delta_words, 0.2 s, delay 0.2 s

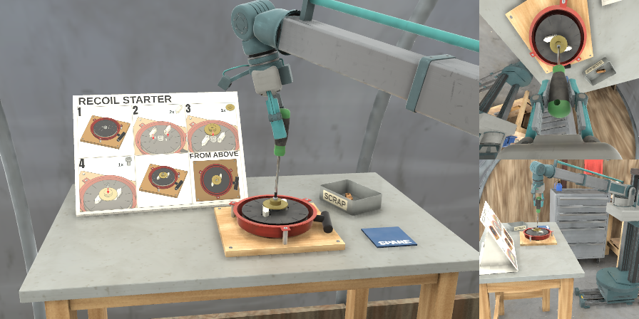R 88 243 1021, 26 97 -1, 20 -5 98, 32. Camera 1341, 0 29 96, 100 -1 0

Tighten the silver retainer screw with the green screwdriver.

R left 5 up 8 away 6 tipnear 2 ccw 20 tipright 3 close 32
